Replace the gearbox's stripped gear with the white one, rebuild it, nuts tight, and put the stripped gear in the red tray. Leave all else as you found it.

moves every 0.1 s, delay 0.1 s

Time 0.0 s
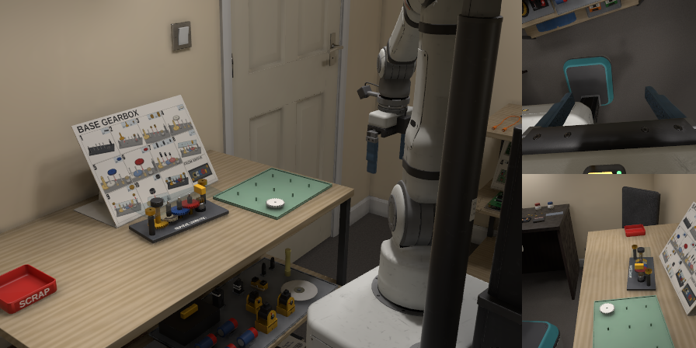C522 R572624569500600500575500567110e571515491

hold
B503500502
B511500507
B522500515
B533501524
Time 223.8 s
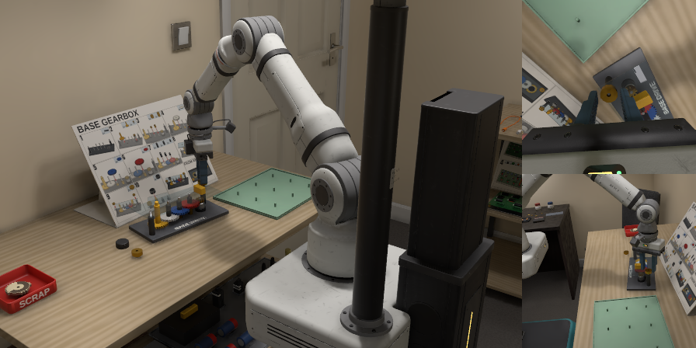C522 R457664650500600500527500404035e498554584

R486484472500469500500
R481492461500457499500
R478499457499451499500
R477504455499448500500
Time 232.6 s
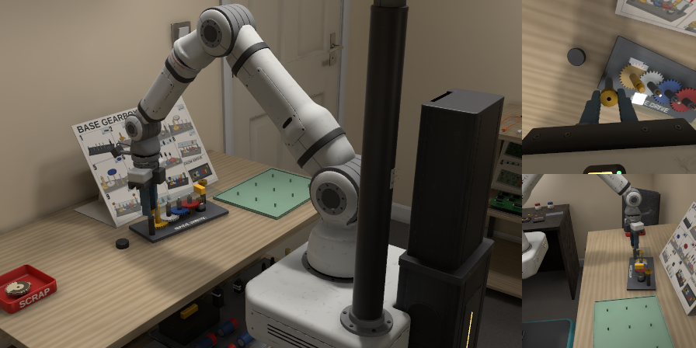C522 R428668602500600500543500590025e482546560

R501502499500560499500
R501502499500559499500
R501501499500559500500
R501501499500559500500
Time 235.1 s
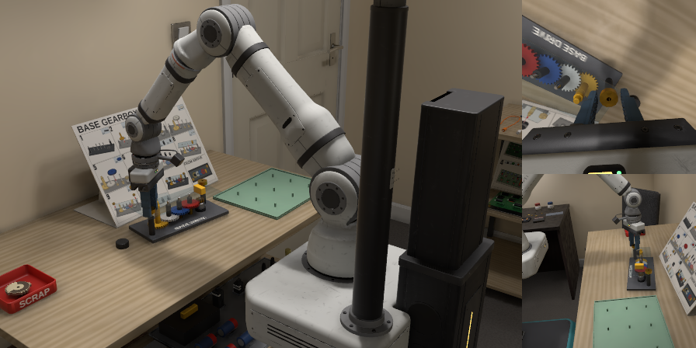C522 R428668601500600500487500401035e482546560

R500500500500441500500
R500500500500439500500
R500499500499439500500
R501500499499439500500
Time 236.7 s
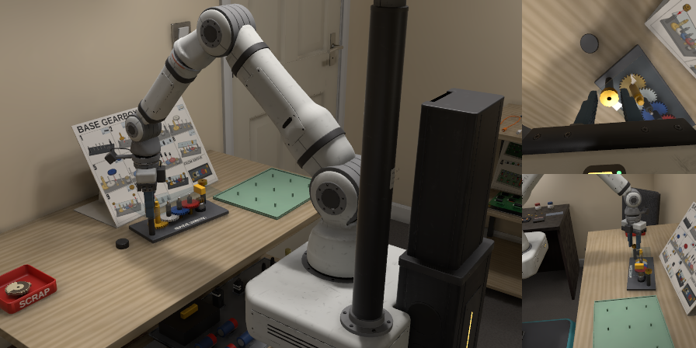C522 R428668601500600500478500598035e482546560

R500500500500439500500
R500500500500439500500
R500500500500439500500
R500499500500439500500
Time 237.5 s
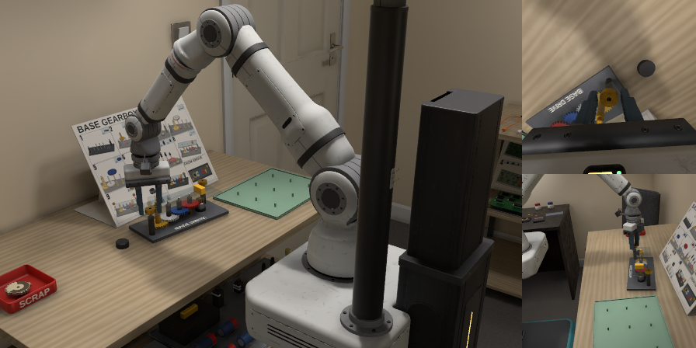C522 R428668601500600500405500469035e482546560

R500499500500495500500
R500500500
hold
hold
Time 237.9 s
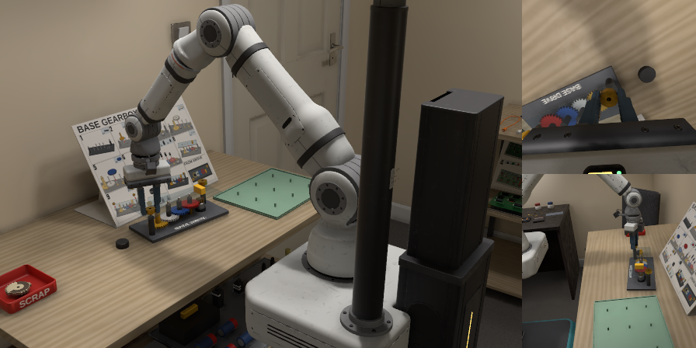C522 R428668601500600500408500461026e482546560

R500500500500510500500
R500500500500527500500
R500500500501544500500
R500500500501554500500
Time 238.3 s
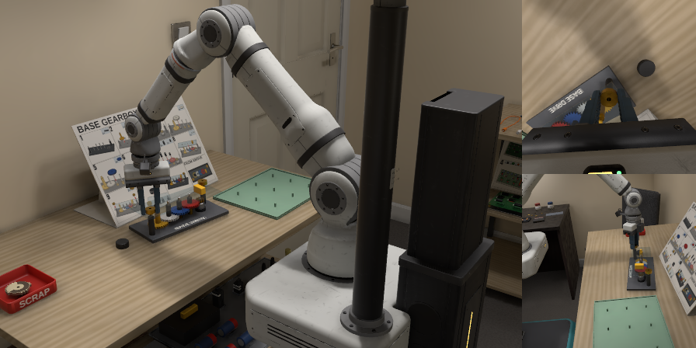C522 R428668601500600500401500485025e482546560

R500500500501559500500
R501500500501561500500
R501500500501561500500
R501500500500561500500
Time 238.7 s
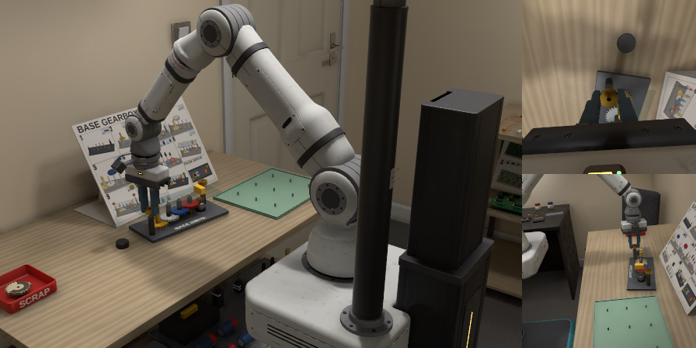C522 R428668601500600500423500564025e482546560

R501500500500561500500
R501500500500561499500
R501500500500561499500
R501500499501562499500
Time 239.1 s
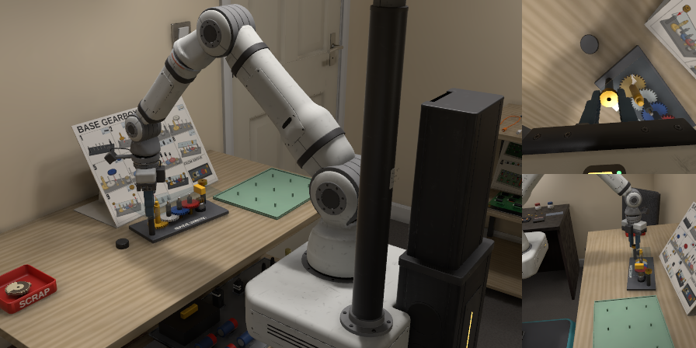C522 R428668602500600500500500600025e482546560

R501500499500562499500
R501500499500561500500
R501500499500561500500
R501500499500561499500
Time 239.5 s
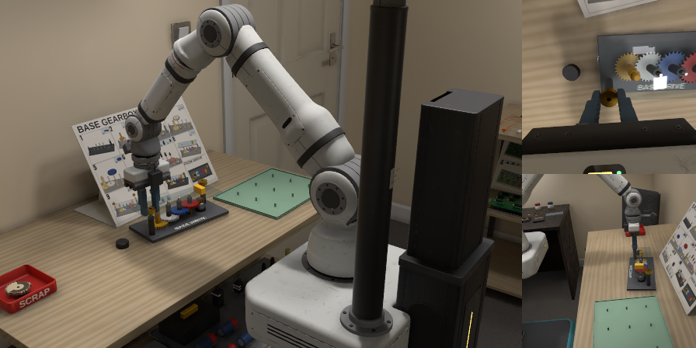C522 R428668602500600500577500563025e482546560

R501500499500561499500
R501500499500561500500
R501500499500561499500
R501500499500561499500
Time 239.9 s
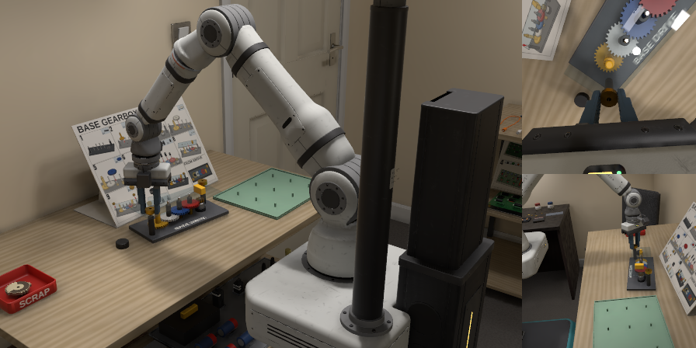C522 R428668602500600500598500481025e482546560

R500500499500561500500
R500500499500561499500
R500500499500561499500
R500500499500561500500
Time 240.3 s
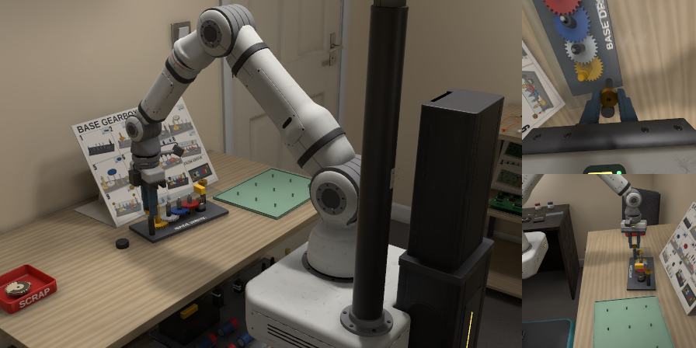C522 R428668602500600500548500412025e482546560

R500500499500558500500
R500500499500552500500
R500500499500538500500
R500500499500519500500
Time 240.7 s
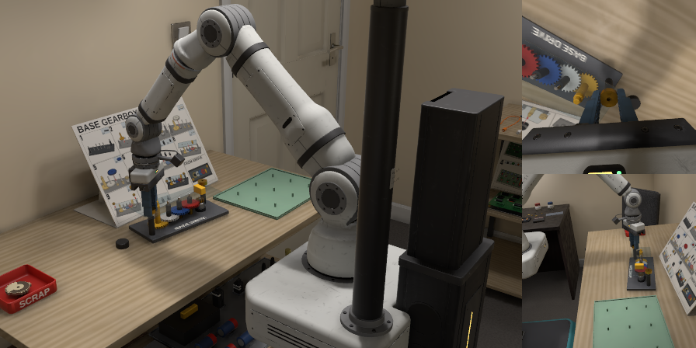C522 R428668601500600500472500404025e482546560

hold
hold
R500500500500500499510
hold
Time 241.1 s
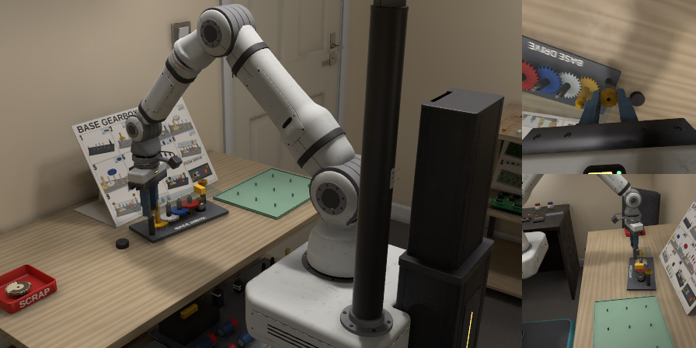C522 R428668601500600500462500407025e482546560

hold
hold
R500499500500496501500
R500499500500481501500
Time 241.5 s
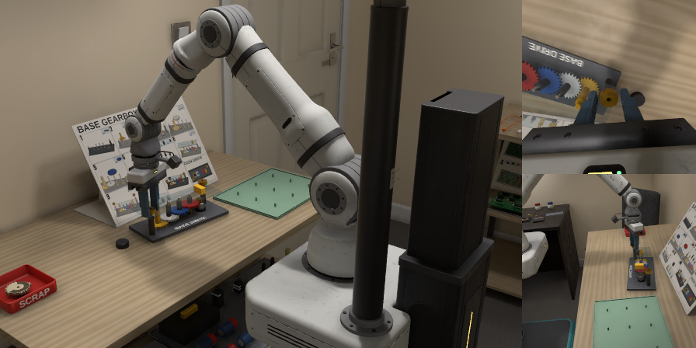C522 R428668601500600500463500407035e482547560

R500500500500464500500
R500500500500450500500
R500500500500443500500
R501499500500440500500
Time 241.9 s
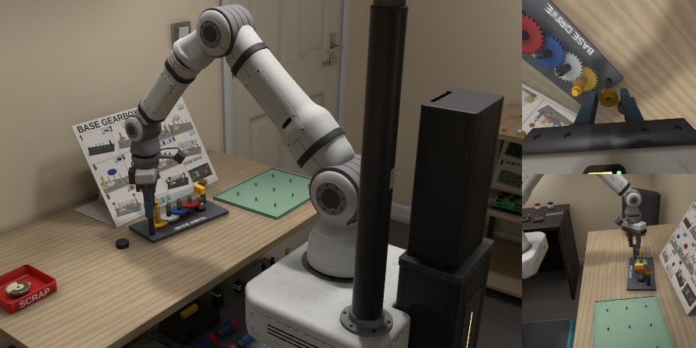C522 R428668601500600500517500401035e482547560

R500500499500439500500
R500500499499439500500
R500500500499439500500
R500499501500439500500
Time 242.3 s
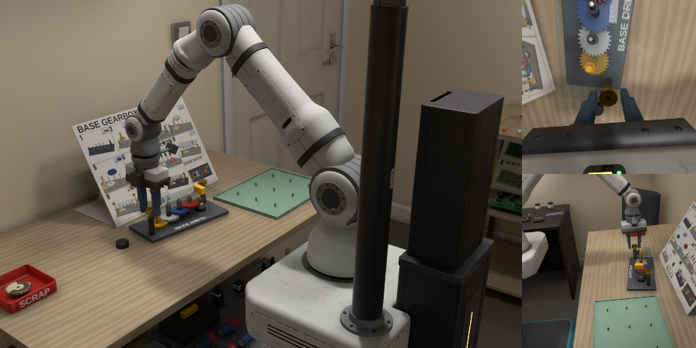C522 R428668601500600500587500450035e482546560

R500500500500439500500
R500500499500439500500
R500500500500439500500
R500499500500439500500
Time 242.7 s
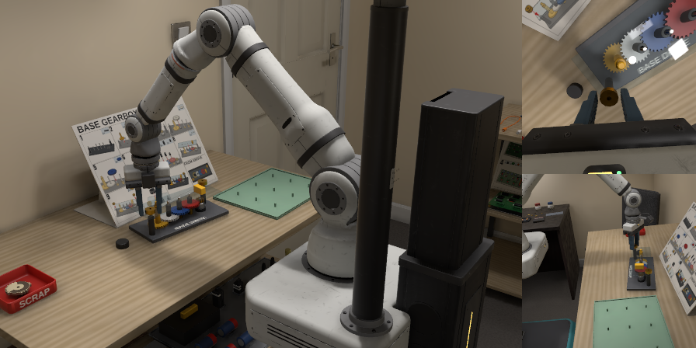C522 R428668601500600500594500535035e482546560

R501499500499439500500
R501500500499438500500
R500500500500438500500
R500500500500439500500
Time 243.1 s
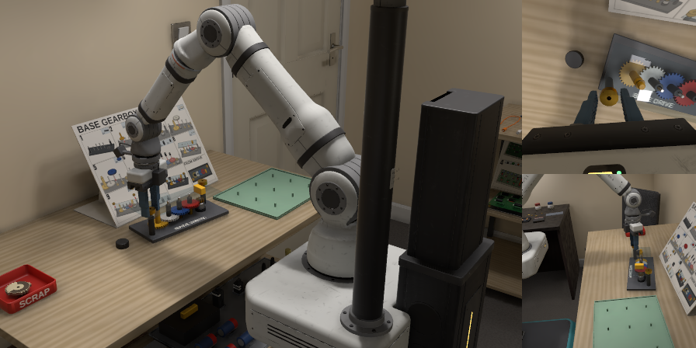C522 R428668601500600500532500595035e482546560

R500500500500439500500
R500500500500439500500
R500500500500439500500
R500499500500439500500
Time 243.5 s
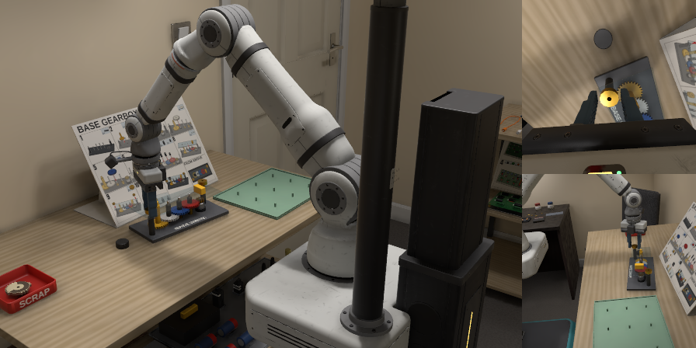C522 R428668601500600500448500585035e482546560

R500499500500439500500
R500500500500439500500
R500500500500440500500
R500500500499445500500
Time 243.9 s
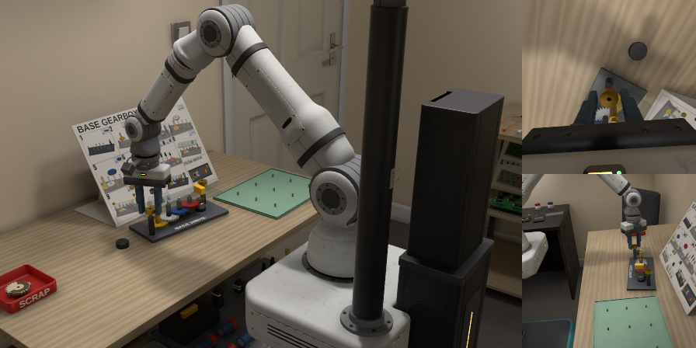C522 R428668601500600500401500514035e482546560

R501499500499454500465
R501500500500472500500
R500500500
hold
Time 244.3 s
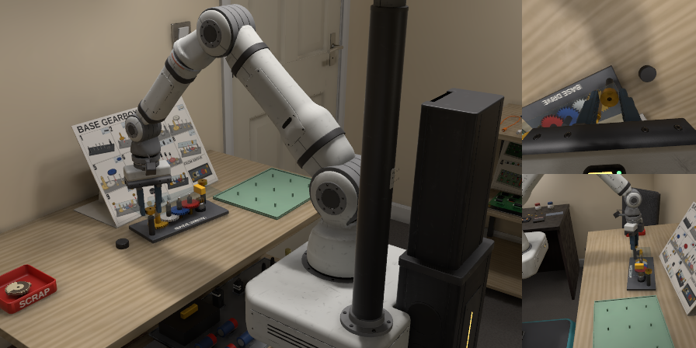C522 R428668601500600500408500461027e482546560

R500500500500500500500
hold
R500500500500503500500
R500500500500519500500
R500500500500536500500
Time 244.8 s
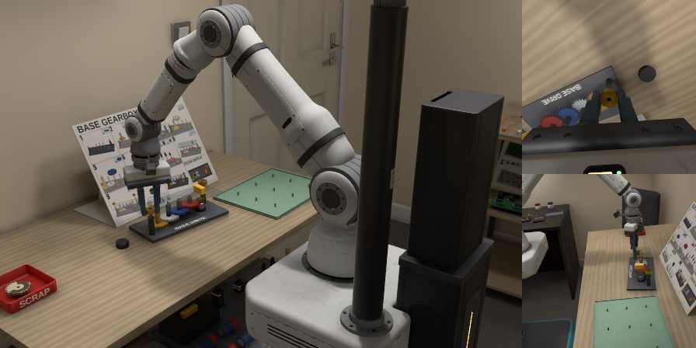C522 R428668601500600500407500464025e482547560

R500500500500550500500
R500500500500557500500
R501500500501560500500
R501500500501561500500
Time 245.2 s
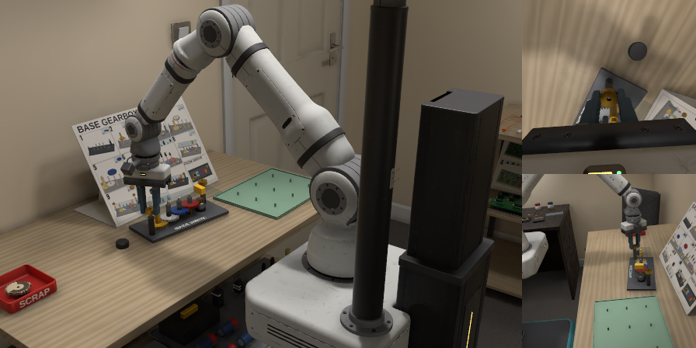C522 R428668601500600500407500536025e482547560

R501500500500561500500
R501500500500562500500
R501500500500562500500
R501500500501561500500
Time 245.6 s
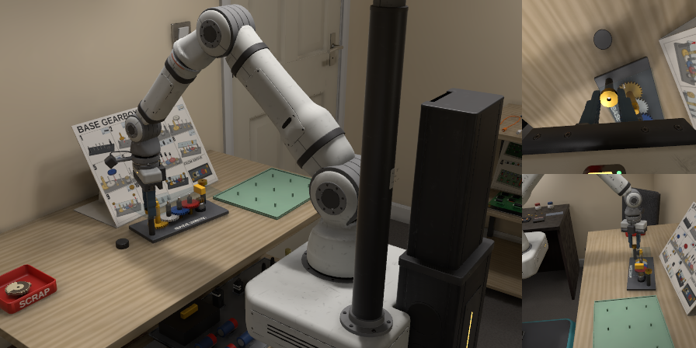C522 R428668601500600500468500595025e482547560

R501500500501561499500
R501500499500561499500
R501500499500561500500
R501500499500561500500
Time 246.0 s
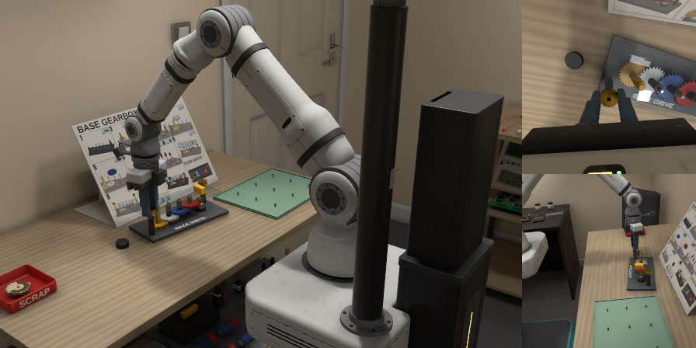C522 R428668602500600500553500585025e482547560

R501500499500561500500
R501500499500561499500
R501500499500561499500
R501500499501561499500
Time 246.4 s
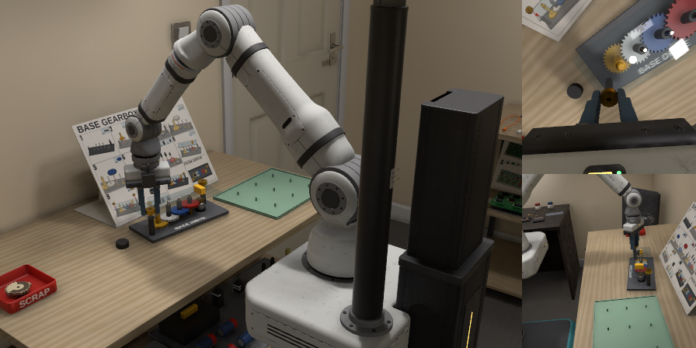C522 R428668602500600500599500514025e482547560

R501500499501561499500
R500500499500562499500
R500500499500562500500
R500500499500561500500
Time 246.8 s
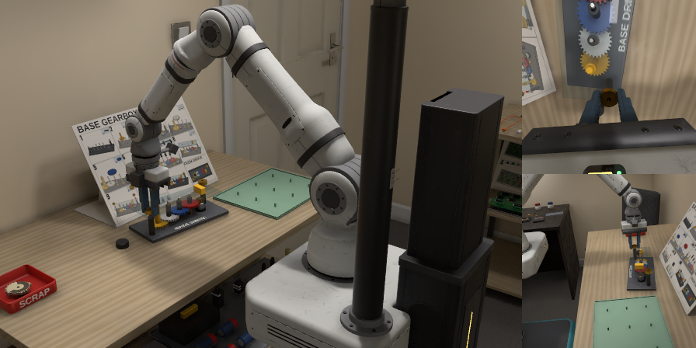C522 R428668602500600500573500432025e482547560

R500500499500561500500
R500500499500560500500
R500500499500555500500
R500500499500547500500
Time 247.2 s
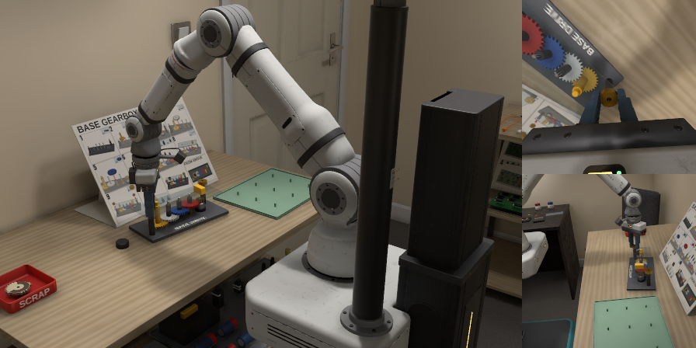C522 R428668602500600500496500400025e482547560

R500500499500528500500
R500500499500511500500
hold
hold
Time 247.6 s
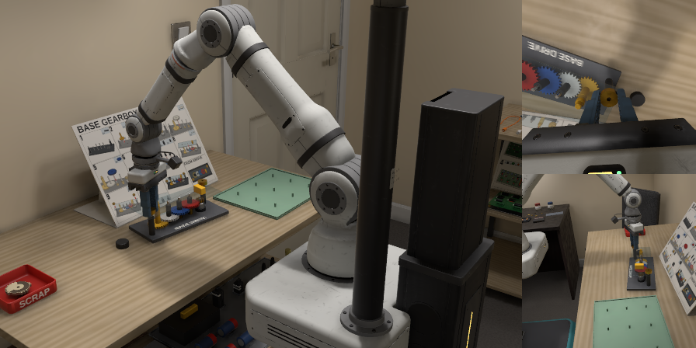C522 R428668601500600500462500407025e482546560

R500500500500499500510
hold
hold
hold
R500499500500497500500
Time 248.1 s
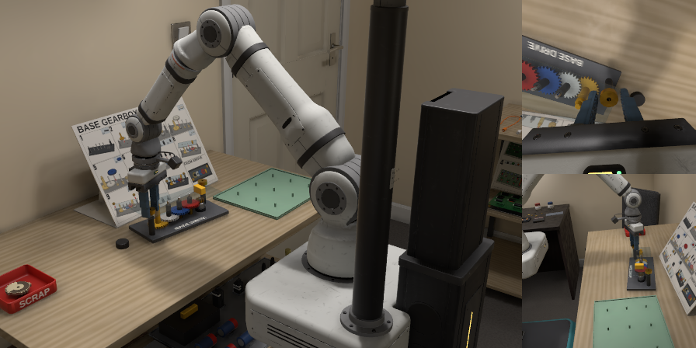C522 R428669601500600500463500407035e482547560

R500499500500482500500
R500499500500464500500
R500500500500450500500
R500500500500443500500
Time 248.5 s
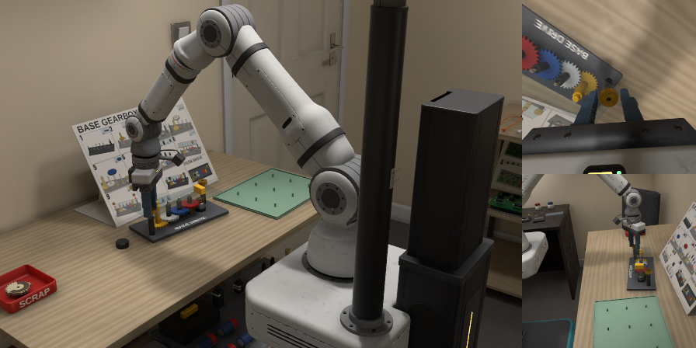C522 R428668601500600500496500400035e482547560

R500500500500439500500
R500500499500439500500
R500500499500439500500
R501500500499439500500
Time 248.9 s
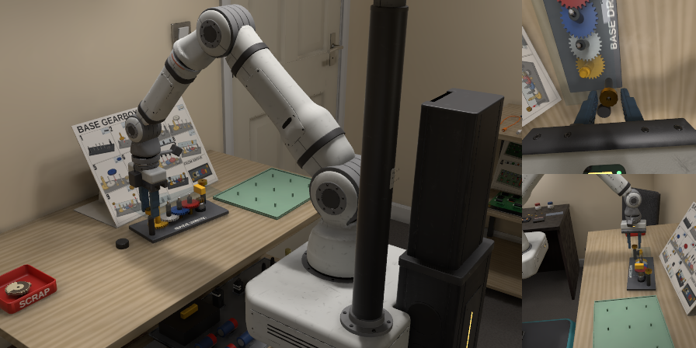C522 R428668601500600500574500432035e482547560

R501499500499439500500
R500499500500439500500
R500500500500439500500
R500500500500439500500
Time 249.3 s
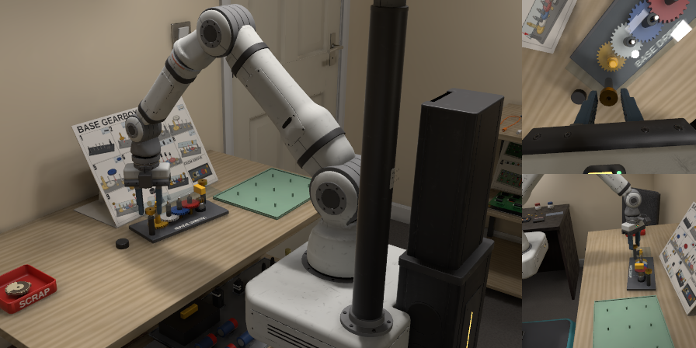C522 R428668601500600500599500514035e482546560

R500500500500439500500
R500499500500439500500
R500500500500439500500
R500500500500439500500
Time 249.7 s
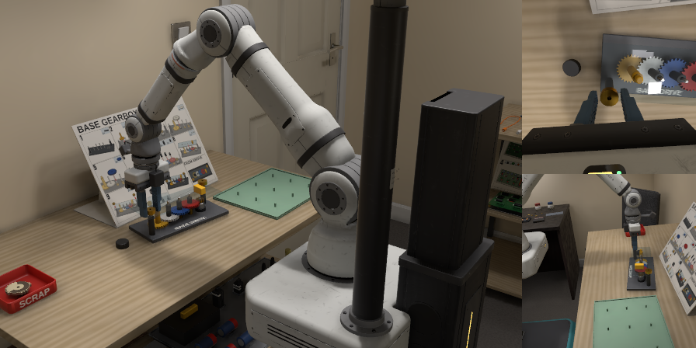C522 R428668601500600500553500585035e482546560

R501500500500439500500
R500499500500439500500
R500500500500439500500
R500500500500439500500
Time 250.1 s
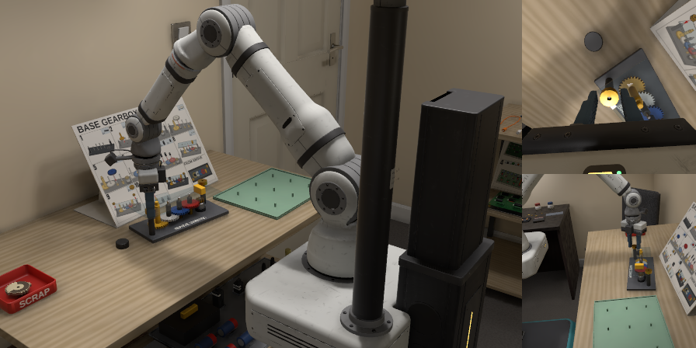C522 R428668601499600500468500595035e482546560

R500500500500439499500
R500499500500439500500
R500500500499438500500
R501500500500440500500
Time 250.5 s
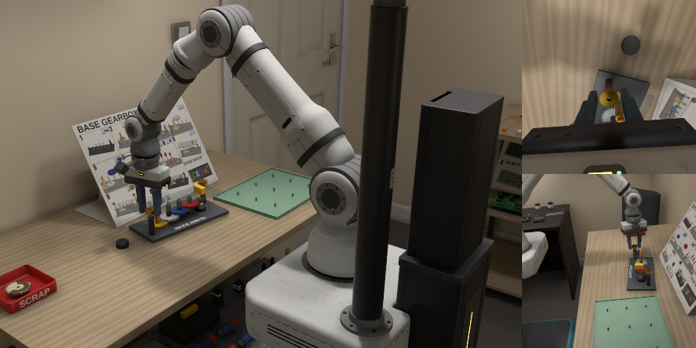C522 R428668601500600500407500536035e482547560

R500500500500445500500
R500499499500453500465
R500500500500472500500
R500500500500490500500
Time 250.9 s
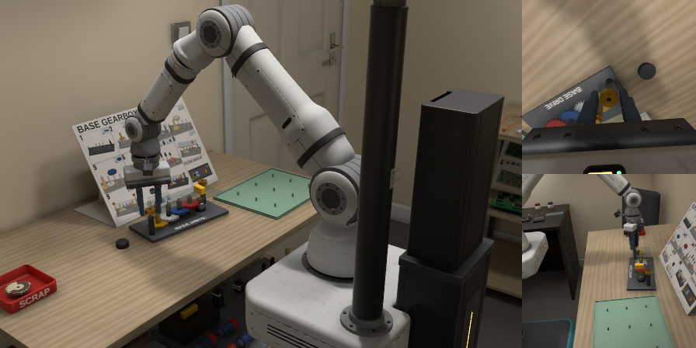C522 R428668601500600500407500464027e482547560

hold
R500500500500503500500
R500500500500518500500
R500500500500536500500
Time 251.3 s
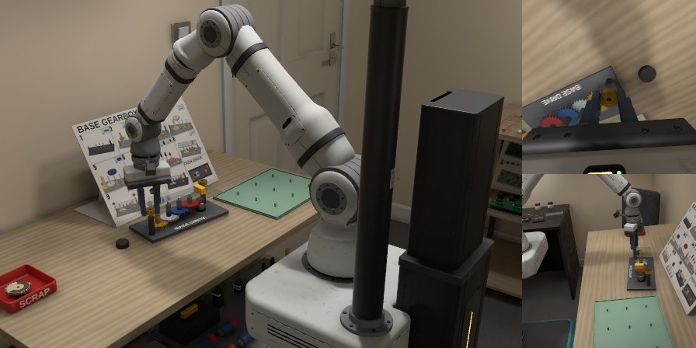C522 R428668601500600500407500464025e482547560

R500500500500550500500
R500500500500557500500
R501500500500561500500
R501500500501561500500
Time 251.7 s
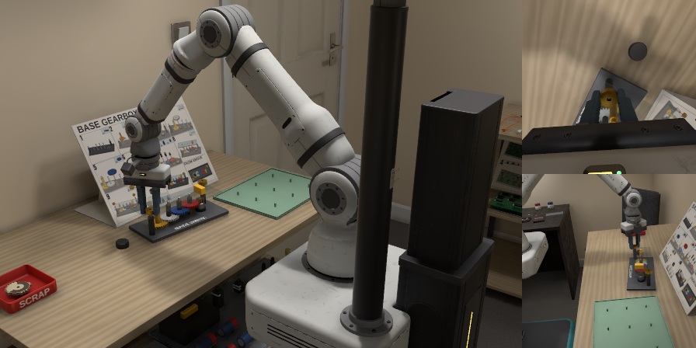C522 R428668601500600500407500536025e482547560

R501500500501561500500
R501500500501561500500
R501500500500561500500
R501500500500561500500
